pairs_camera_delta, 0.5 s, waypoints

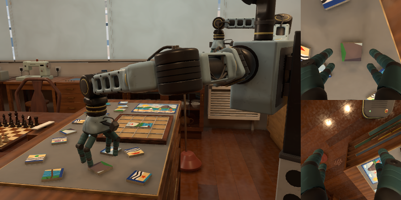R 382 -205 1450, 2 98 22, -64 18 -75, 112, tips 19 -66 131, 19 66 131, -19 66 131, -19 -66 131. L -157 171 791, 2 97 23, -68 18 -71, 76, tips 19 46 131, 19 -46 131, -19 -45 131, -19 46 131. Base. Camera 397, -2 -97 -22

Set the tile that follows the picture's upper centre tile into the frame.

R: position x=+0 y=+0 z=+0 rotation rx=+0.1 ry=+0.0 rz=+0.0 | L: position x=-1 y=+3 z=-3 rotation rx=-0.5 ry=-1.5 rz=-0.2 grip=+1 thumb thumb_x=+0 thumb_y=+0 thumb_z=+0 index index_x=+0 index_y=+0 index_z=+0 middle middle_x=+0 middle_y=+0 middle_z=+0 ring ring_x=+0 ring_y=+0 ring_z=+0 | base forward=+0 left=+0 turn_left=+0.0
